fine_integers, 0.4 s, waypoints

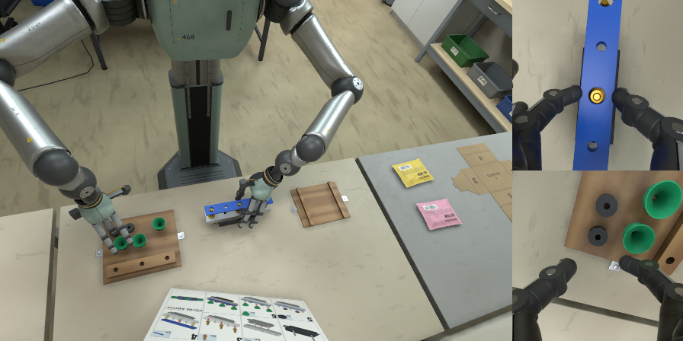R 515 -367 112, 0 1 -100, 91 41 0, 40, tips 0 -29 145, 23 103 129, 0 28 146, -23 102 129. L 538 38 107, 5 -53 -85, -100 -2 -5, 26, tips 0 22 144, 23 -78 145, 0 -21 146, -23 -77 145. Base. Camera 910 -149 972, -47 27 -84, 27 95 15
51528,-36698,11233,-17116,-26318,-92,3975,0,-2940,14473,2303,10305,12868,0,2805,14643,-2303,10235,12933,53832,3819,10659,19295,-19161,6039,2557,0,2182,14374,2303,-7798,14476,0,-2145,14623,-2303,-7731,14518,0,0,0

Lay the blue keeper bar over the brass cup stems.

51477,-36685,11275,-17123,-26324,-96,3959,0,-3006,14467,2303,10300,12873,0,2764,14636,-2303,10226,12942,53814,3966,10360,19296,-19171,6041,1097,0,195,13545,2303,-7763,14491,0,955,13223,-2303,-7798,14530,6,-15,-1
